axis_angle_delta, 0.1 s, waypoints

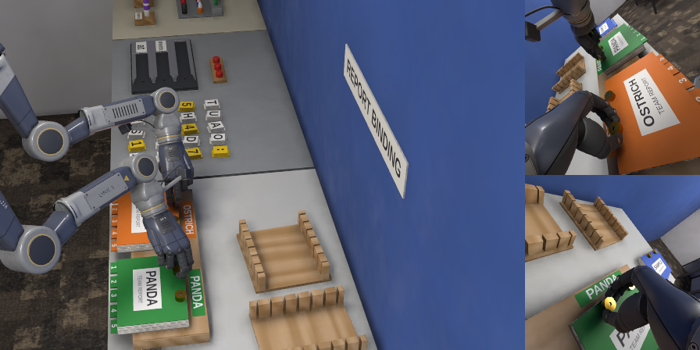R 509 -102 932, 0 0 -100, 48 -88 0, 18, tips 14 30 124, 24 63 126, 7 64 126, -10 41 57, -21 41 52. L 507 159 930, 0 -1 -100, -15 99 -1, 17, tips 15 -31 123, 24 -63 125, 6 -63 125, -10 -43 56, -22 -42 51. Base. Camera 521 -1451 2135, 11 81 -58, 99 -14 0

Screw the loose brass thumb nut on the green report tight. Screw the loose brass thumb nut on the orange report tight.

right position: 0.0 0.0 0.0; rotation: 0.00 0.01 -1.00 42.1; gripper: 0.3; thumb: 0.1 0.8 -0.2; index: -0.1 -0.6 -0.2; middle: -0.1 -0.5 -0.2; ring: -0.1 0.1 -0.1; little: 0.0 0.1 -0.1
left position: 0.0 0.0 0.1; rotation: 0.00 0.00 -1.00 42.0; gripper: 0.1; thumb: -0.1 -1.9 -0.7; index: -0.1 1.0 -0.4; middle: 0.0 1.0 -0.4; ring: 0.0 0.0 0.0; little: 0.1 0.1 0.2
base: 0.0 0.0 0.0
